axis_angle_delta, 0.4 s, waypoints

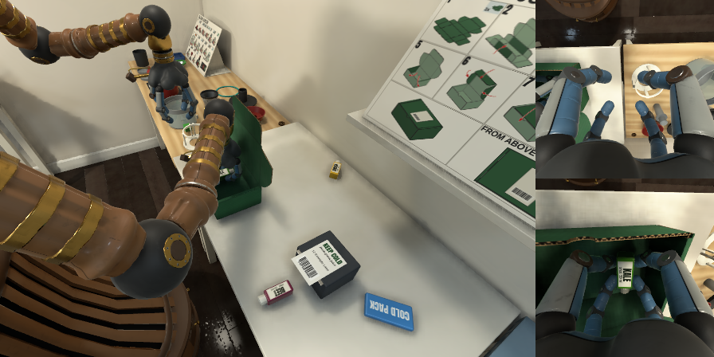R 543 104 29, 0 25 -97, 70 69 18, 39, tips 0 -29 178, 31 1 178, 1 30 178, -29 -1 178. L 475 323 176, 0 0 -100, -71 70 0, 70, tips 0 45 179, 45 0 179, 0 -45 179, -44 0 179. Base. Camera 367 -547 651, 36 62 -70, 88 -47 3

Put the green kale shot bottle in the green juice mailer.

right position: 0.1 -0.3 0.0; gripper: 2.4; thumb: 0.1 0.3 -0.2; index: -0.5 -0.2 -0.2; middle: -0.2 -0.5 -0.2; ring: 0.4 0.2 -0.2
left position: 0.0 -0.1 0.0; rotation: -0.02 -0.50 -0.87 0.7; thumb: 0.0 0.0 0.0; index: 0.0 0.1 0.0; middle: 0.0 0.0 -0.1; ring: 0.0 0.1 0.0
base: 0.0 0.0 0.0
